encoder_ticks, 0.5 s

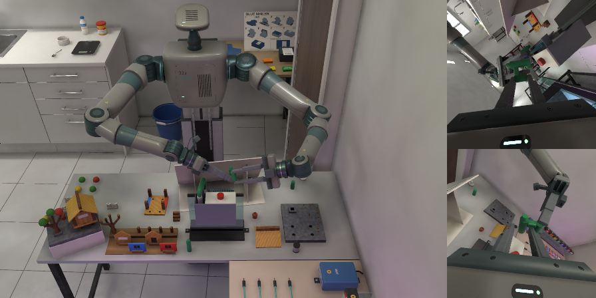R joints 88 23 -101 99 -78 17 -55, 626 160 336, 13 88 -46, 83 16 54, 39. L joints 68 49 -68 77 -32 71 157, 657 183 374, -8 -96 -26, 52 18 -84, 33. Torso joints 812. Base. Camera 1852 160 1491, -77 -2 -63, 0 100 -2
3050,2314,900,3174,1158,2242,1421,39,2821,2609,1272,2928,1689,2854,3832,33,812,0,0,2048

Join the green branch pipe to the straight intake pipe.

3048,2312,902,3171,1162,2245,1417,0,2821,2608,1272,2928,1690,2854,3832,0,812,0,0,2048
